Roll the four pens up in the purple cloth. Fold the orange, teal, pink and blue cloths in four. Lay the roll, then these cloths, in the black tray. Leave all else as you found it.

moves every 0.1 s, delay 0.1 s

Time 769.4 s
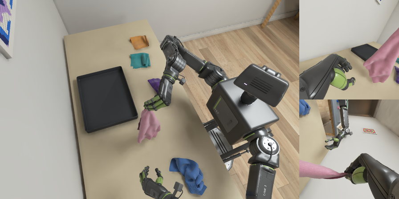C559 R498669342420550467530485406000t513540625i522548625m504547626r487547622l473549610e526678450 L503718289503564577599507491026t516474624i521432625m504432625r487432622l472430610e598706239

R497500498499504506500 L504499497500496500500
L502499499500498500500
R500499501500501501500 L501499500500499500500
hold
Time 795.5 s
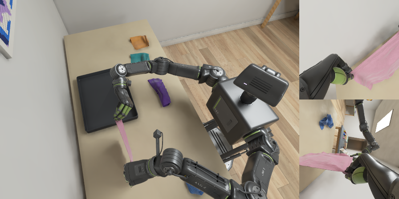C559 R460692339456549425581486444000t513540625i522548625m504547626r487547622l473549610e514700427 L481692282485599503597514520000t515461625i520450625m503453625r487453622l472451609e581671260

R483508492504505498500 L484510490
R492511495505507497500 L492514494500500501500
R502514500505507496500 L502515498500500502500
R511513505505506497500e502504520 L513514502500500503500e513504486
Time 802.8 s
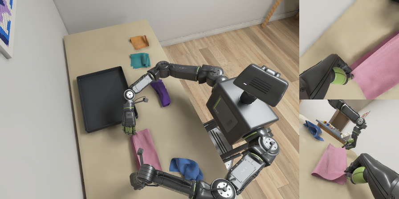C559 R474752345503587452510451413000t513540625i522549625m504547626r487547622l473549610e520723443 L493753287542590514588456519000t515461625i520449626m503453625r487453622l472451609e568693264

R500501500500501499500 L500503499
R498503500 L499506499501500499500
R497505500 L499508499
R497506500 L499508498501500499500
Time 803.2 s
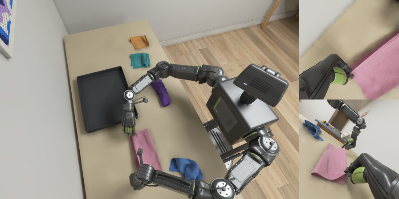C559 R473754345503587451508451413000t513540625i522549625m504547626r487547622l473549610e520724442 L492754287542589514588456519000t515461625i520449626m503453625r487453622l472451609e567695265

R498506499499500499500 L498508498501500498500
R498505500 L499508499
R498504500 L499507499501501499500
R499501500500501500500 L500504499
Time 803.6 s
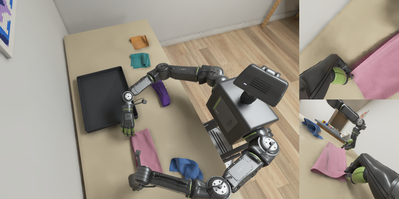C559 R472757344504587451508450414000t513540625i522549625m504547626r487547622l473549610e520725441 L491758286544589514587454519000t515461625i520449626m503453625r487453622l472451609e565697266

hold
R501499501500500500500
hold
hold
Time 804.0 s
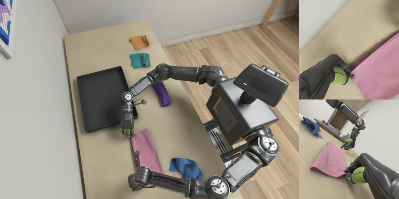C559 R472757344504587450507450414000t513540625i522549625m504547626r487547622l473549610e520726440 L491759286545588514586453518000t515461625i520449626m503453625r487453622l472451609e565698267

R501498501501500500500t503518493i498491496m501496496r500501500l500501500e499495500 L501500499500500501500
R501497502503500500500t503510497i499497499m500500498r500504500l499505500 L501500499500500502500
R501496502506500501500t502498499i499507500m500509499r500508500l499510500 L501499499500500503500t502485494i500508497m501502498r500497500l500497501
R502498502507500501500t502498500i500506500m500507499l499507500 L501499500500500504500t501494498i501501499m501496499r500494500l500495501
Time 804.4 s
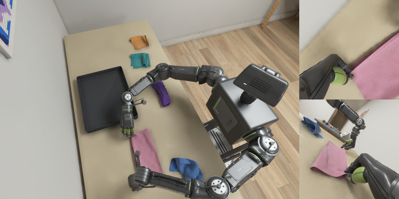C559 R472757344504588452507452413000t513541625i521549625m504549626r487548622l473550610e520724440 L490759286543589514587455519000t515461625i520449626m503453625r487453622l472451609e565697266

R501497502508500501500t502489500i500514500m500513500r501508500l500509500 L500499499500500505500t500504499i501495499m501488500r500487501l499490501
R501497501508500501500t502492500i500508499m500507500r500506500 L500499500499501505500t500501499i500494500m501492500r500493500l500494500
R502496500508500501500t501490500i500511499m500509500r500509500l500508500 L500499500499501506500t500507499i500490498m500489500r500492499l500493500
R502497501507500500500t500495500i500503500m500504500r500507500l500506500 L500499500499500506500i500490499m500495500r500496499l500494499
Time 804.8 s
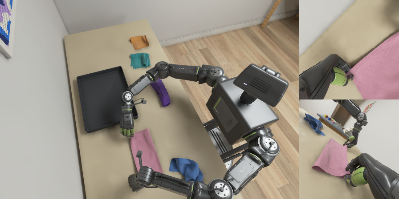C559 R472757346503593464508463407015t516532624i521563625m504561625r488559622l472562610e518719439 L490759286537592512590461519003t515463624i521445625m504443625r487443622l472443610e568697263

R501497501507500500500t499495500i500504500m500506500r500508500l500507500 L500499500499500505500t500506500i500492500m500494500r500494500l500494500
R501497501508500501500t499495500i500504500m500506500r500507500l501507500 L499499500499500505500t500506500i500494501m500495500r500494500l500492500
R501497502508500501500 L499500500499500505500t500504501m500496500r500495500l501494500
R501497501507500501500t500495500i500504500m500505500r500505500l500505500 L499499500499500506500t500505500i500496500m500495500r500494500l501494500
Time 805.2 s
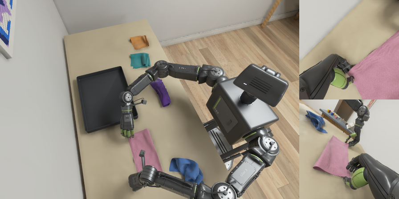C559 R472756347502597474508474404028t515526624i521568625m504569625r488568622l473570610e517714437 L489759286529595511593469520019t515470624i521435625m504436625r487436621l472434609e570696260

R501497501507500501500t500496500i500503500r500504500l500504500 L499499499499500506500i500497500r500496500
R501497501508499501500t500495500i500504500m500504500r500505500l500505500 L500499499499500506500t501505500i500495500m500494500r500495500l500494500
R501497501507500501500 L499500500499500506500t501504500r500496500e505497496
R501496502506500501500e498488495 L498499499499500506500t500506500i500495500m500495500r500495500l500495500
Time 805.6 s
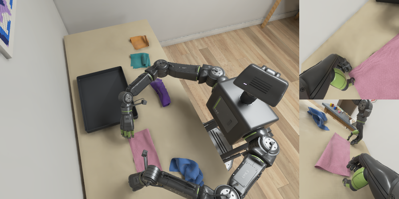C559 R472756347501599484509484402036t515522624i521572625m504573625r488573622l473575610e516712435 L488759285522597510595477520027t515474624i521432625m504432625r487431621l473429609e572696258

R501492501 L498494500499500506500t500504500l500497500
R501489500501500500500 L499489500498500506500t500504500i500497500m500497500r500497500l500497500
R501489500 L500487500499500504500i500498500
R501489500 L500487499499500503500i500498500l500498500
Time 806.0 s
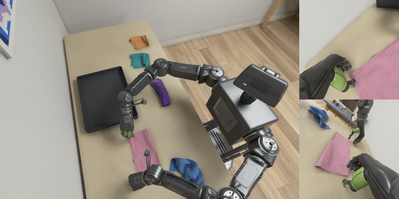C559 R471753348501599490508490401040t515519624i521574625m504574625r488575622l473577610e515707434 L486757285512599507597487520039t515480624i521427625m504426625r487426621l473424609e575694256

R501490500 L500486500m500499500r500499500
R501490500 L500485500500500501500t500501500
R501490500 L500486500500500501500
R501490500 L500486500
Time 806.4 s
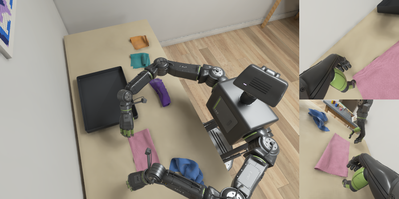C559 R471749348501599490508490401040t515519624i521574625m504574625r488575622l473577610e515706434 L486752285510599507597489520041t515481624i521425625m504425625r487425621l473422609e575692256

R501492500 L501488501
R501494500 L501491500
hold
hold
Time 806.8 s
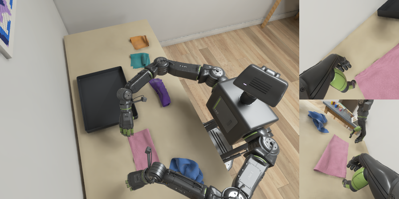C559 R471746348501599490508489401040t515519624i521574625m504574625r488575622l473577610e515705434 L486747285509599507597490520041t515481624i521425625m504425625r487425621l473422609e576691256

hold
R501497503500501500500 L501498503500503501500t500502500i500499500m500498500r500498500l500498500
R502494507500503500500 L502496506500506501500t500504500i500496500m500496500r500496500l500496500
R502490511501505500500 L503494508499510501500e500497500
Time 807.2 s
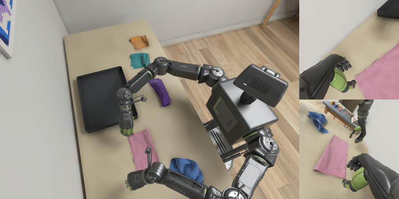C559 R471745349501599490507490401040t515519624i521574625m504574625r488575622l473577610e516704436 L485747286509599507598490517043t515482624i521424625m504424625r487424621l473421609e576691256

R503488513501507500500 L503493510499513502500t500505500i500495500m500496500r500495500l500496500
R503487514501507500500 L502493512499515502500m500497500
R504489515501507500500 L503495512499515502500t500504500i500496500m500496500r500496500l500496500
R505488515500508500500 L503496512499514502500
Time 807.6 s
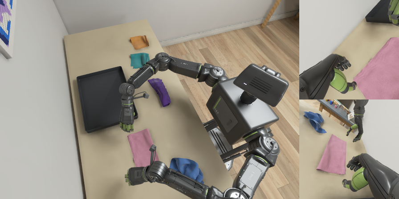C559 R472741355500600491498491400040t515519624i521574625m504574625r488575622l473577610e518701443 L486745290508600503600492498053t515487624i521419625m504419625r487418621l472417609e577691255

R506489516501508500500 L503497512500514502500t500504500i500496500m500496500r500496500l500497500
R507489516501507500500 L503497512500515501500l500498500
R507489516501507500500 L503497512499515501500t500503500i500497500m500497500r500497500
R507489516501507500500 L503498513499514502500l500498500
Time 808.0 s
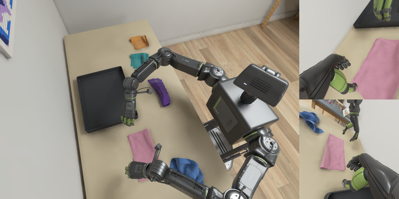C559 R474737361499600492487492401040t515519624i521574625m504574625r488575622l473577610e521699449 L487744295506600502597494478060t515491624i521415625m504415625r487415621l472413609e576692255

R508489516501508500500 L503498513500514502500t500503500i500498500m500497500r500498500l500497500
R509490516501508500500 L503499512500514501500i500498500m500498500
R509490516501508500500e511492516 L503500512500515501500t500503500i500497500m500498500r500498500l500498499e496504503
R509490516501508500500 L503500513500515501500i500498500
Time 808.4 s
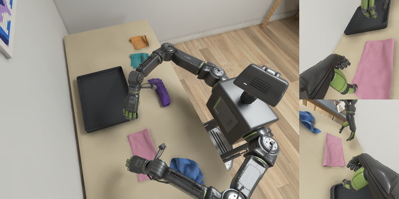C559 R478732369498600493474493404040t515519624i521574625m504574625r488575622l473577610e527696459 L488743301504600499589496455066t515494624i521413625m504412625r487412621l473411609e575695256

R510490517501508499500 L503501513500514502500t500502500i500498500m500498500r500498500
R511491518502508499500 L504503513501514502500
R513491518502508500500 L504504513501515501500t500502500i500498500m500498500r501498500l500495498
R514491518501508500500 L503505513500515501500
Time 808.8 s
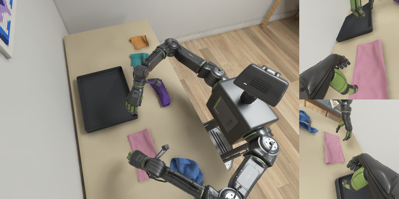C559 R481729376498600495464494407040t515519624i521574625m504574625r488575622l473577610e531694464 L489744306502600499579498439070t515496624i521411625m504411625r487411621l473412610e574697257

R514491518501508499500 L503507513500514501500m500498500r500498500l499495498
R515491519501508499500 L504507514501514501500i500499500
R516491519502508499500 L504508513501514501500t500502500i500499500r500498500l499495498
R517492519502508499500 L504509513501514501500m500499500
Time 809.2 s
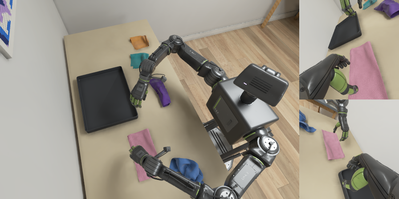C559 R487726384498600496453496412040t515519624i521574625m504574625r488575622l473577610e537694471 L490747312501600500564499423073t515497624i521409625m504409625r487409621l473411609e571702259

R518492519502508499500 L503510514500515501500i500499500
R518492519501509499500 L503511514500515501500e491508511
R518492519501509499500 L504511514501514500500e490507512
R516493516502507499500 L504509510501511500500
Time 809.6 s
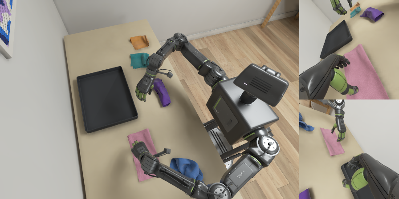C559 R494723393499600498442498419040t515519624i521574625m504574625r488575622l473577610e544696478 L491752318499600500545501411075t514498624i521408625m504408625r488407621l473410609e567706263

R511495511502504500500 L502506507501508501500
R506497505501502500500 L502503504
L501501501500501500500
L501499499
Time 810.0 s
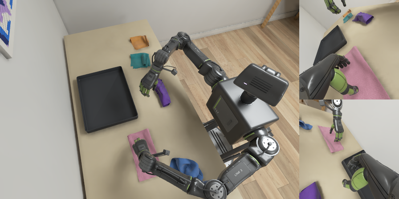C559 R499721398500600500435500424040t515519624i521574625m504574625r488575622l473577610e549697481 L492755322499600502533502406075t514498624i521408625m504408625r488407621l473410609e565709266

hold
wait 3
L501499499
L501499498
hold
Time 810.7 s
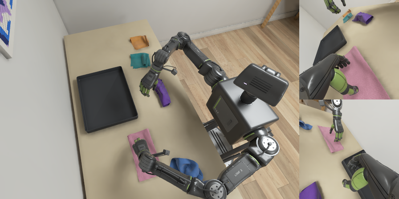C559 R499721398500600500436500424040t515519624i521574625m504574625r488575622l473577610e549697481 L492755322499600501533501406075t514498624i521408625m504408625r488407621l473410609e565709266

hold
L501499500
hold
L501501500
L501503500
L501505501
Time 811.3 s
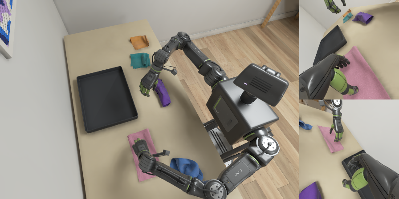C559 R499721398500600500436500424040t515519624i521574625m504574625r488575622l473577610e549697481 L492756322499600501533501406075t514498624i521408625m504408625r488407621l473410609e565709266

L502507501
L502506501
L501505500
R502498499 L501504499
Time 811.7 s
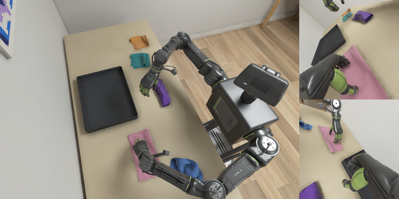C559 R499721398500600500436500424040t515519624i521574625m504574625r488575622l473577610e549697481 L492759322499600501533502406075t514498624i521408625m504408625r488407621l473410609e565711266

L501503499
L501502499
R501499499 L501502500
Lt501500500
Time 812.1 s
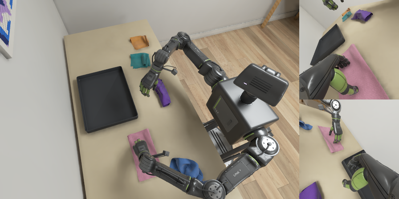C559 R499721398500600500436500424040t515519624i521574625m504574625r488575622l473577610e549697481 L492760322499600501533502406075t515499624i521408625m504408625r488407621l473410609e565712266

hold
hold
L501502499
L501503499t501499501
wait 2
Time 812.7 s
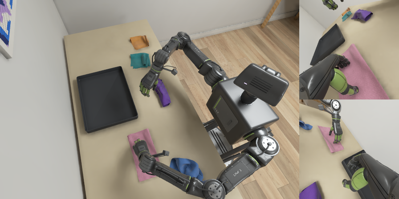C559 R499721398500600500436500424040t515519624i521574625m504574625r488575622l473577610e549697481 L492760322499600501533501406076t515499624i521408625m504408625r488407621l473410609e565712267

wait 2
L502504498t500497500i500503500m500501500r500507500l499502501
Lt500489500i500507500m500503500
L503504497t501481500i499510500m500506500l499502500
L503504497t501478499i499511500m500507500r500503500l500503500
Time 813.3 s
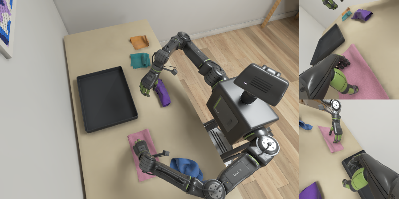C559 R499721398500600500436500424040t515519624i521574625m504574625r488575622l473577610e549697481 L492760322499600500533501406070t515496624i521413625m504410625r488413621l473412609e565711267

L502504498t502479499i500510500m500508500r500505500l500504500
L502504498t502485498i500509499m500509499r500508500l500507500
L502504498t501493499i500507500m500509500r500511500l500510500
L502504497i500505500m500507500r500509500l499507500
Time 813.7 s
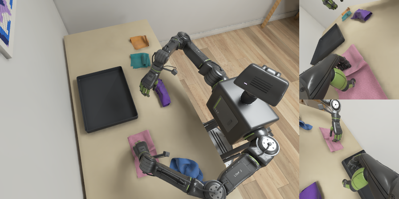C559 R499721398500600500436500423040t515519624i521574625m504574625r488575622l473577610e549697481 L492760321499600501533501406038t515476623i521425625m504420625r488420622l473418610e566712266

L502503497t500503500i500500501m500502500r500503500l500503500
L503504497t500508501i500496500m500498500r500497500l500497500
L503504496t499512501i500493500m500496500r500493500l500494500
Lt499510501i501495500m500498500r500496500l500496500
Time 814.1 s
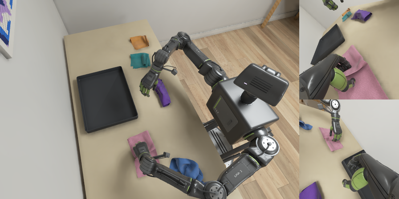C559 R499721398500600500436500424040t515519624i521574625m504574625r488575622l473577610e549697481 L492760320499600502533502406037t515477623i520425625m504423625r488424622l472422610e566712265

L502504496t500510501i501497500
L502504496t500504501m500499500r500503500l500504500
L502504496t500498501i500502500m500501500r500505500l500506500
L503504496t501491500i499506500m500502500
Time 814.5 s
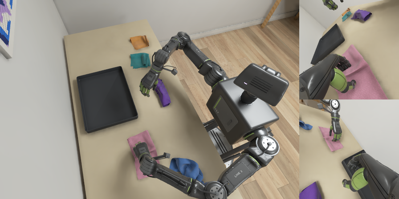C559 R499721398500600500436500424040t515519624i521574625m504574625r488575622l473577610e549697481 L493760319499600501533502406044t515480623i521421625m504421625r488423622l472422610e566712265

L503504496t501485498i499509499m500504500
L502504497t502482496i500510498m500505499r500502500l500501500
L502504497t502484496i500510498m500506499r500504500l500503500
Li500508499m500506499r500505500l500504500
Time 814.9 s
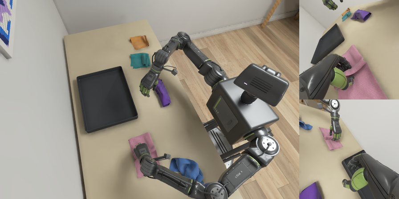C559 R499721398500600500436500423040t515519624i521574625m504574625r488575622l473577610e548697481 L493761319499600502533502406022t516465621i521430624m504425624r488426622l472425610e567712264

L503503496t500495499i500506500m500505500r500505500l500505500
L503502496t500497500i500505500m500504500r500504500l500504500
L502502496t500497500i500504500r500504500l500504500
L502503496t500497500i500504500m500503501r500504500l500504500
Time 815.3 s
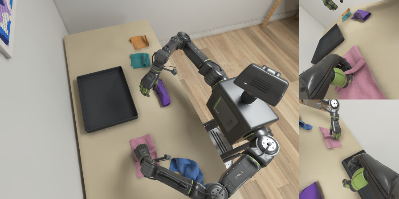C559 R499721398500600500436500424040t515519624i521574625m504574625r488575622l473577610e549697481 L493761318499600502533502406008t517458620i521437623m504432623r488433622l472431610e568713264

L502503496i500504500r500504500l500504500
L503503496t500497499i500504499m500503500r500503500
L503503496t500496499i500505499m500503500r500503500l500503500
Lt500495499r500503500
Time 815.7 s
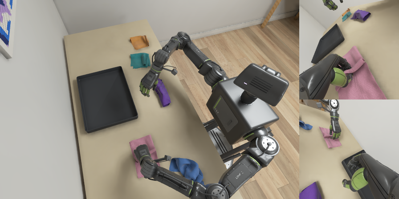C559 R499721398500600500436500424040t515519624i521574625m504574625r488575622l473577610e549697481 L494761317499600502533502406004t516457620i521439623m504436624r488436622l472435610e568713263

L502503497t500494498i500505499m500502500l500502500
L503503496t500494498i500506499m500502500r500502500l500502500
L503503496t501493498m500503500r500502500
L503503496r500502500
